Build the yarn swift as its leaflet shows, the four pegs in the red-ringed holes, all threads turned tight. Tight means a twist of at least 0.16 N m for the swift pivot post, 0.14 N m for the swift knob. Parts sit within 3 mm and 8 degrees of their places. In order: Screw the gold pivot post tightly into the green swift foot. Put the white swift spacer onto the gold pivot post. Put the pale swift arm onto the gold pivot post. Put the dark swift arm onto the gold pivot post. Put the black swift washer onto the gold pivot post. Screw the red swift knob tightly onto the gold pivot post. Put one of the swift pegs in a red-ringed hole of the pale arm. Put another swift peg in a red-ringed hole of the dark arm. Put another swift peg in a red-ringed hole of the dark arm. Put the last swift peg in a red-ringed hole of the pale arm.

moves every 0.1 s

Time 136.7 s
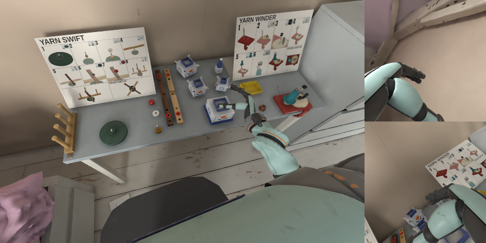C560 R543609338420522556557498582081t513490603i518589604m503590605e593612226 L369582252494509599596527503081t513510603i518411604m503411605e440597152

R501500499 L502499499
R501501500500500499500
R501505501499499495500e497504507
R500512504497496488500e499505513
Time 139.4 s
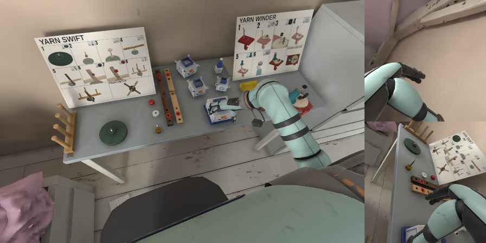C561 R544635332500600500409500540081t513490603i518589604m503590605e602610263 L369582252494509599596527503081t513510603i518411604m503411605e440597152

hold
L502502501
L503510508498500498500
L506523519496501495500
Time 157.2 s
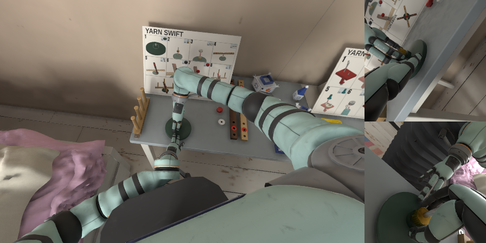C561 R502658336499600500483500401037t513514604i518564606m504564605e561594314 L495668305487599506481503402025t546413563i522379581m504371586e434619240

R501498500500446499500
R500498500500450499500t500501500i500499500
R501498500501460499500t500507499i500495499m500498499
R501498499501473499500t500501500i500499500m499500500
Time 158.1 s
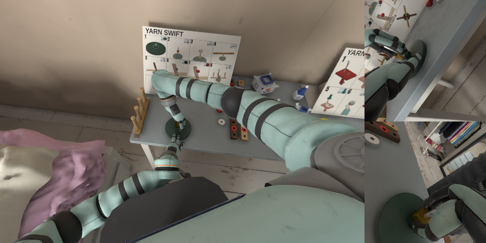C561 R502657337500600500553500415022t513525603i518559605m503559604e545590316 L495668305487599505481503402025t546413563i522379581m503371585e434619240

R501498499500504500500 Lm503506507
R502498499500515500500t501509498i500491498
R502499499500528500500t501511497i500490498m500497499
R502499499500542501500 Lm503506506
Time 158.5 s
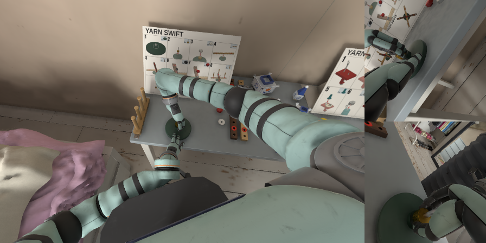C561 R502657337501600500533500405022t513525603i518559605m503560604e547591316 L496668305487599506481503402025t546413563i522379581m504371586e434619240

R502499498500551501500t502514496i499486497m500493499
R502499498500553501500
R501499498500553501500t501515495i499486496 Lm503506506
R501500499500554500500t501517495
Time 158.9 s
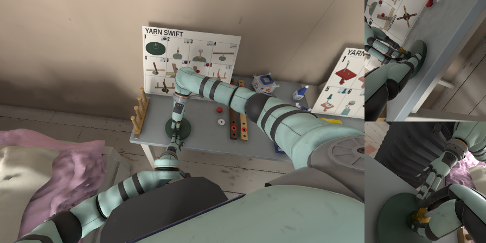C561 R502657336501600501454501411020t514524603i519557605m503557605e565595313 L495668305487599506481503402025t546413563i522379581m504371585e434619240

R501500499500554501500t501515495
R501500499500553501500t500512496i498490497m500497499e533516475
R500500499500553501500t501514496i498489497
R500500500500554501500t501517495i498488497m501496499
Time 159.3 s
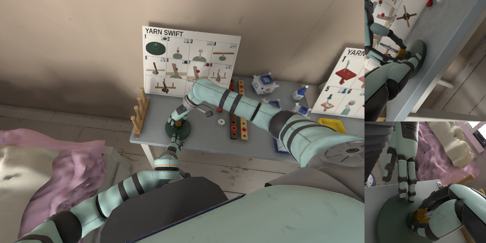C561 R502657336502600500403502474021t514524604i518557605m503557605e583601302 L495668305487599505481503402025t546413563i522379581m504371585e434619240

R500500500500554501500t501518494i499487496e512518469
R500500499501553501500 Lm503507507
R499500500501553501500e484533457
R499500500501554501500
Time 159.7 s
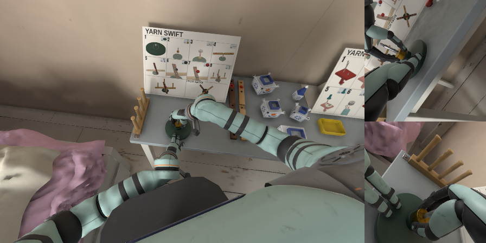C561 R502657336500600499415500553021t513523604i518556605m504556605e585612285 L495668305487599505481503402025t546413563i522379581m504371585e434619241

R500500501501550500500
R500500501501540499500
R500500500501526499500t501512497i499493498m500498499
R500500500501511499500t500502500i500499500m500499500
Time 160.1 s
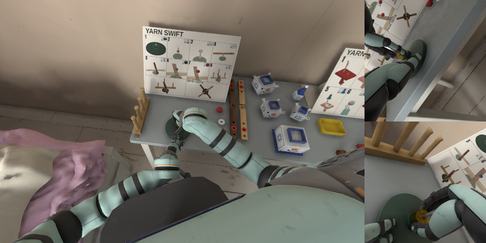C560 R502657336499600500458500591021t513523604i518556605m504556605e571622269 L495668305487599505481503402025t546413563i522379581m504371585e434619241

R501500501t500499500i500501500m500501500
Rt500499500i500502500m500502500
Rt500499500i500502500m500503500
Rt500499500i500503500m500503500 Lm502507508
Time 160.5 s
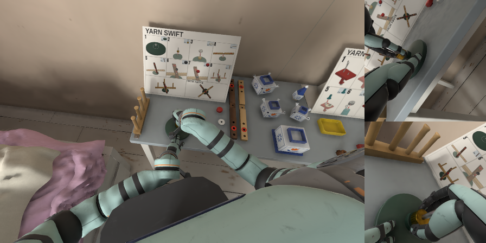C561 R502657336500600500463500593025t513520604i519558605m504558605e570622268 L495668305487599505481503402025t546413563i522379581m504371585e434619241

Rt500495500i500505500m500505500
Rt500494500i499505500
Rt500496500m500503500 Lm502506507
Rm500502500 Lm503507507
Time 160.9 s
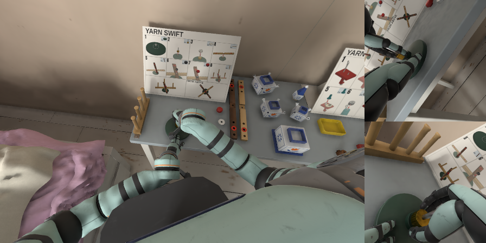C561 R502657336500600501463500593036t513515604i518563605m504563605e570622268 L495668305487599506481503402025t546413563i522379581m503371586e434619241

R501500499500491500500i500501500 Lm503508508
R501500499500479500500 Lm503509509
R502500499499464500500 Lm502507507
R502500499499452501500
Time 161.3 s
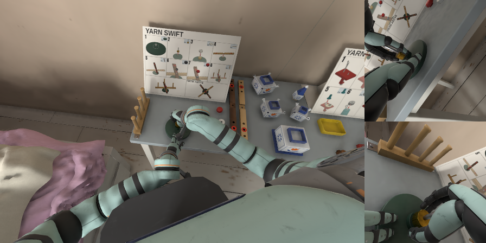C560 R501658336501600501443500582037t513514604i518564605m504564605e579618276 L496668305487599506481503402025t546413563i522379581m504371586e434619241

R503500500499447501500
R504499501499446500500e512463555 Lm503506506
R503498501498446500500e495469547
R502498501498446501500
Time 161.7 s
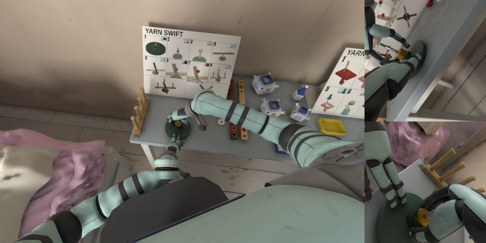C561 R502658336502600501401501516037t513514604i518564605m504564605e587603297 L495668305487599506481503402025t546413563i522379581m503371586e434619240

R502498501499446501500 Lm503506506
R502498501499446501500
R501499500498446500500
R500499500499446500500
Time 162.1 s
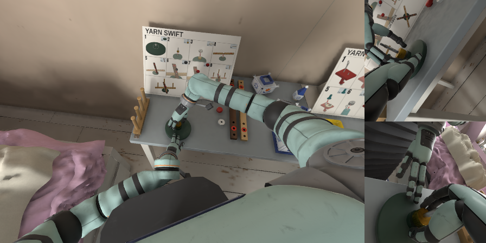C561 R502658336500600501422501438037t513514604i518564605m504564605e574596310 L495668305487599506481503402025t546413563i522379581m504371585e434619240

R500498500500446500500
R501498500500445500500
R501499500500445499500
R500499500500447499500t500502500i500499500m500499500
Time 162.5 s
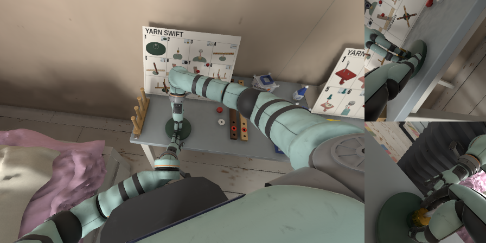C561 R502658336499600500503500400037t513514604i518564605m504564605e554591316 L495668305487599506481503402025t546413563i522379581m504371585e434619240

R500498499500455499500t500504500i500498500
R501498499500466499500t500501500i500499500
R502498499500480499500t500504500i500497500m500499500
Rt500511498i500493499m500496499
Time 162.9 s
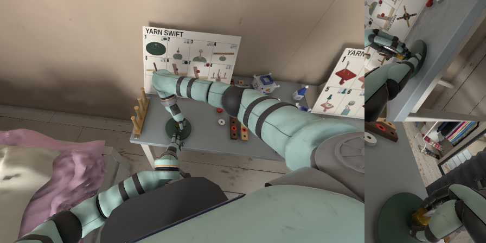C561 R502657337500600499553500415033t513517604i518562605m504563605e545589317 L496668305487599505481503402025t546413563i522379581m504371585e435619240

Rt500501500i500499500m499500500
Rt500499500i500500501m500499500
Rt500501501m500496501
hold
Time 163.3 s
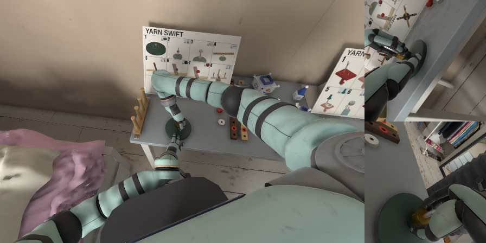C561 R502657337500600500553499415028t513520604i518560606m504561605e545589317 L496668305487599505481503402025t546413563i522379581m504371585e434619240

Rt500504500i500500499m500495500
Rt500505500m500500499
Rt500501499i500497499m500498499
Rt500509498i500492499m500496499 Lm503507507
Rt501514496i499489498m500493498
hold
R501499499500509501500t501513496
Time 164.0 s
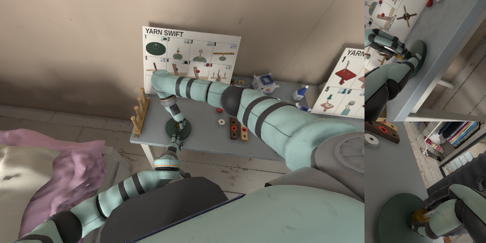C561 R502657337500600500553499415021t513524604i518558605m503558605e544589317 L496668305487599505481503402025t546413563i522379581m504371585e434619240

R501499499500522501500
R502499499500535500500t501515495i500489497
R502499498500547500500t501513496i500490498
R502500498500553500500
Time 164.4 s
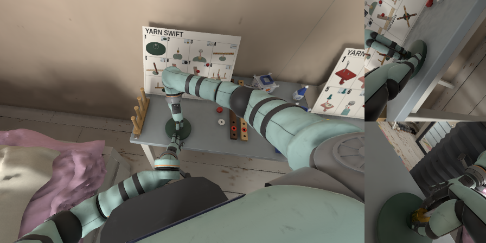C561 R502657336500600500504500400021t513524604i518558605m503557605e553591317 L496668305487599505481503402025t546413563i522379581m504371585e434619240

R502500498500553501500t501514496 Lm502506507
R501500498500553501500t501516495i499489497
R501500499500554501500t501519494i499488497m500494499
R501500499500554501500t501520493i498488496 Lm503506506
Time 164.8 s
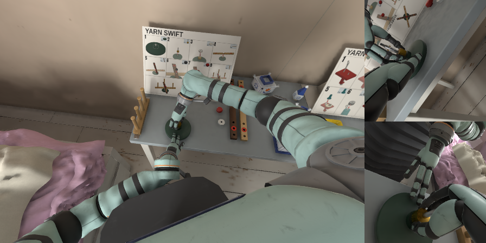C561 R502658336501600500429500430020t513524604i519557605m503557605e573596311 L495668305487599506481503402025t546413563i522379581m503371586e434619240

R501500499500553500500 Lm503507507
R500500499500553500500m501495498e527513475
R500500499501554501500
R500500499501553501500e509522469
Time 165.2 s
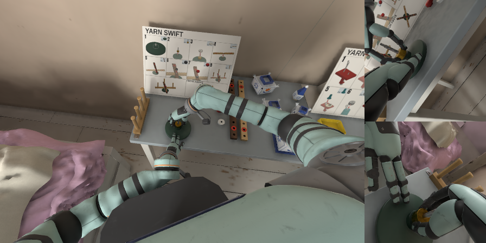C561 R502657336502600499400502495020t513524604i518557605m503556605e588601299 L495668305487599505481503402025t546413563i522379581m503371585e434619241

R499500499500553501500
R499500500501554501500e477537455
R499500500501553500500
R500500500501545500500
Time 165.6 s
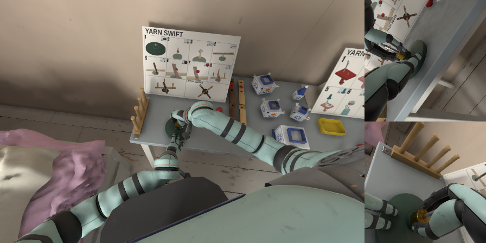C560 R501658336499600499435500576020t512524604i517556605m503556605e581616279 L495668305487599505481503402025t546413563i522379581m503371586e434619241

R500500501501534499500t502517495i500490498m500496499
R501500501501519499500t501507498i500496499m500498499
R501500500t501500500i500501500m500501500 Lm503507507
R501500500500500499500t500499500i499502500
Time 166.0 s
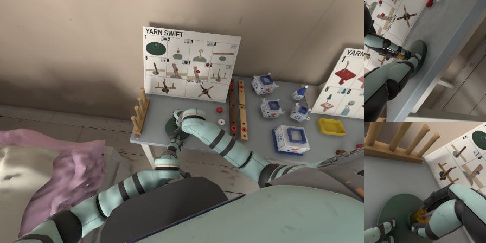C560 R502657336499600500463499593022t512522605i518556605m503557605e573621271 L496668305487599505481503402025t546413563i522379581m504371585e435619241

Rt500499500i499502500m500502500
Rt500499500i500502500m500503500
Rt500496500i500504500m500505500
Rt500493499i500506500m500505500
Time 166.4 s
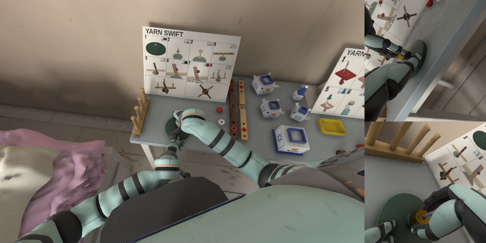C561 R502657336500600500463500593028t512519605i518560605m503560605e572621271 L495668305487599506481503402025t546413563i522379581m504371586e434619241

Ri500504500
Rt501497500m500502500
R501500500500494500500
R501500500500483500500
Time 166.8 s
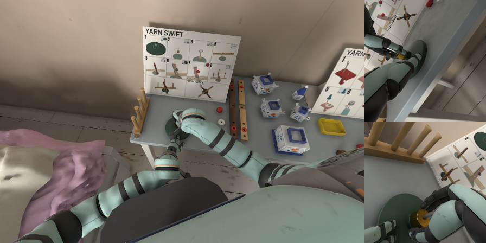C561 R502658336500600500462500592037t512514604i517564605m503564605e573621272 L495668305487599506481503402025t546413563i522379581m504371586e434619241

R502500499500469500500
R502500499499455500500
R503500500499448500500
R504499501499446501500
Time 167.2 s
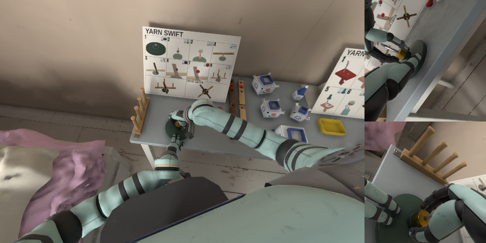C560 R501658335501600500419501559037t513514605i517564605m503564605e587609289 L495668305487599505481503402025t546413563i522379581m504371585e434619241

R504499502499446501500e499465549
R503498502499447501500e482477539
R502498501498446501500 Lm502507507
R502498501498446500500
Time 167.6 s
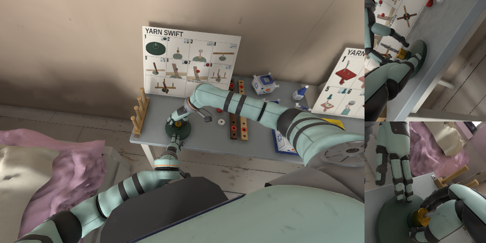C561 R502658336501600501402501481037t513514605i517564605m503564605e584597305 L495668305487599506481503402025t546413563i522379581m504371586e434619240

R501498501499446500500
R500498501499446501500
R500498500499445500500
R501499500500445500500
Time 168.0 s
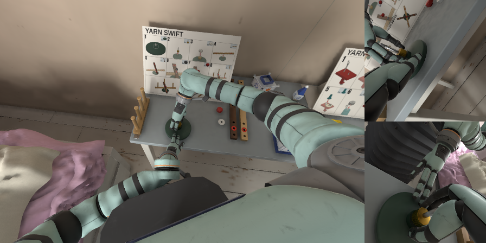C561 R502658336500600500448500415037t513514605i517564605m503564605e565593315 L495668305487599506481503402025t546413563i522379581m504371586e434619240

R501499500500446500500
R500498499500446499500
R501498499501452499500t500503500i500499500
R501498500501463499500t500509499i500495500m500498500
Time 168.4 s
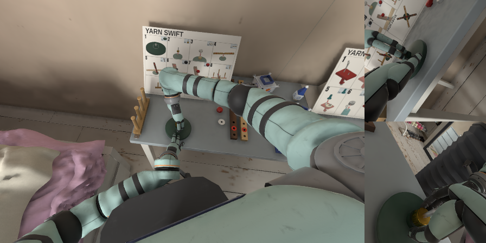C561 R502658336499600500534500406037t513515605i517564605m503564605e548589317 L496668305487599506481503402025t546413563i522379581m504371585e435619240

R501499499500476499500t500503500i500499500m500499500
R501499498500489499500t500509498i500494499m500496499
Rt500497500i500501500m500499500
hold
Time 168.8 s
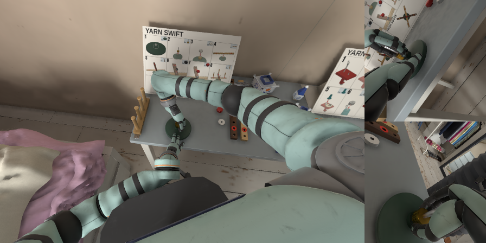C561 R502658337501600500554500416026t513522604i518560605m503561605e545589317 L496668305487599505481503402025t546413563i522379581m504371585e434619240

Rt500501501m500496501
Rt500503500
Rt500504500m500495500
Rt500504500m500500499
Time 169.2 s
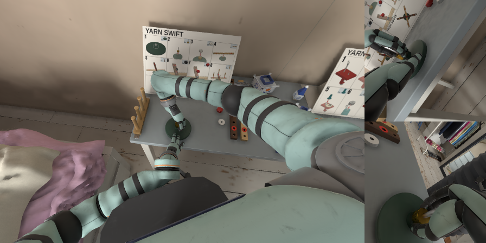C561 R502658337501600500554500416026t513522604i518562605m503559606e544589317 L496668305487599505481503402025t546413563i522379581m504371585e434619240

hold
Rt500499500m500498499 Lm503507507
Rt500506498i500495499m500495499
R502499499t501513496i500490498m500493498
Ri500492498
Ri500494499
R502499499500506501500m501494499
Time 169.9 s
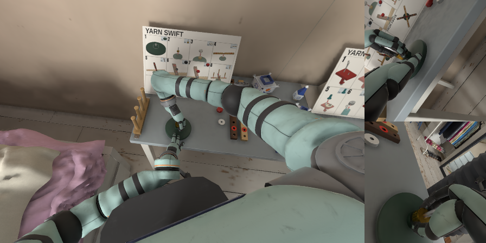C561 R502658337501600500554500416021t513524604i518559605m503558605e544589317 L496668305487599505481503402025t546413563i522379581m504371585e434619240

R502499499500517501500
R503499499500531500500
R502499499500544500500
R502499499500551500500t501513496i499493498m500493497
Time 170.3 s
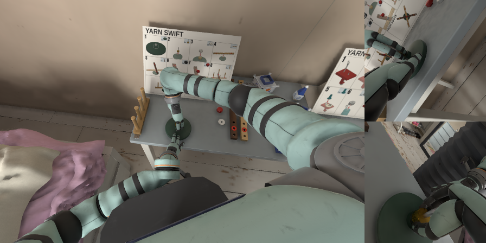C561 R502658337501600500511500401021t513524604i518559605m503558605e552590317 L496668305487599505481503402025t546413563i522379581m504371585e434619240

R502499498500554501500t501515495i499491498m500492497
R502499498500554501500t502517494i499490497
R502499498500554501500
R501499498500554501500i499491498
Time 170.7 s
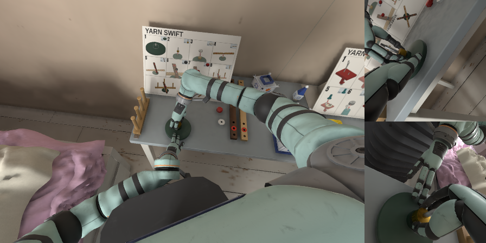C561 R502658336501600500442501418020t513524604i518558605m503557605e572595312 L495668305487599506481503402025t546413563i522379581m504371586e434619240

R501500498500554501500
R500500499500554501500
R500499499501554501500
R500500498501554501500e514517474
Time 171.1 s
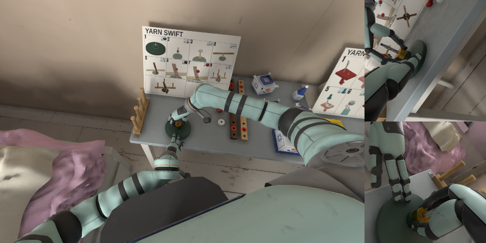C561 R502658336502600500401501488020t514524604i518558605m503556605e588598303 L495668305487599505481503402025t546413563i522379581m504371585e434619240

R499500498500553501500 Lm503506508
R498500499501553501500e484538458
R499500500501554500500
R500499500501549500500 Lm503507508
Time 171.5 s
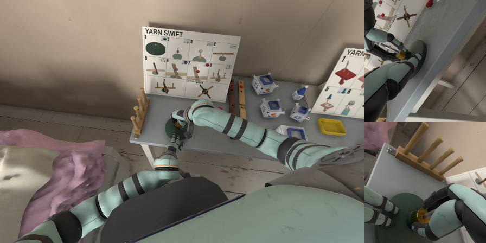C561 R502658336500600499424501565021t513523604i518557605m503556605e584613284 L495668305487599505481503402025t546413563i522379581m504371586e434619240

R500499500502537500500 Lm503508509
R500499500501523499500t501510497i500496499m500497499 Lm503509510
Rt501500500i500501500m500499500 Lm502507507
Rt500499500m500501500 Lm502510510
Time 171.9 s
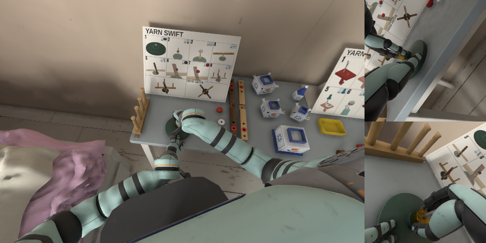C560 R502658336500600499463501593021t512523604i518557605m503556605e575620274 L495668305487599506481503402025t546413563i522379581m504372587e434619241

Rt500499500i500502500m500502500 Lm502505506
Rt500499500i500502500m500503500
Rt501498500i500503500m500503500 Lm503504504
Rt501494500i500505500m500505500
Rt500494500 Lm503505504
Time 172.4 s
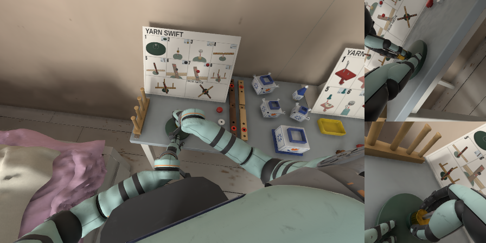C560 R502658336500600500463500593028t513519604i518560605m503560605e575620274 L495668305487599506481503402024t546413563i522379581m504372587e434619241

Rt500496500m501503500 Lm503505504
R502500500500494500500m501502500 Lm503505504
R502500500500483500500 Lm503505503
R501500500500469500500
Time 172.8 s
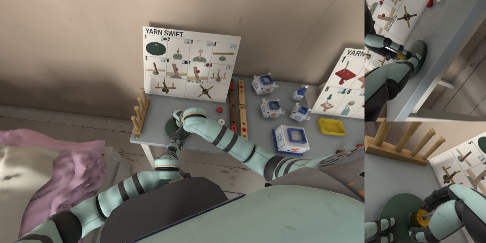C560 R502658336500600500456500590037t513515604i518564605m504564605e578618277 L496668305487599506481503402025t546413563i522379581m504372587e434619241

R502501499500456500500
R503500499499448501500 Lm502507505
R503500500498446501500
R504499502499447501500e496463548
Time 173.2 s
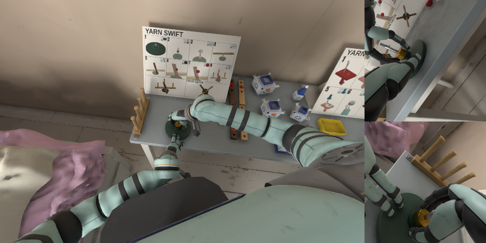C561 R502658335501600500405501531037t513515604i518564605m504564605e590602297 L495668305487599505481503402025t546413563i522379581m504372584e434619240

R503498502499447501500e482476537 Lm502506506
R502497501499446501500
R501497500499445501500 Li501500500m502506507
R501498500499446500500
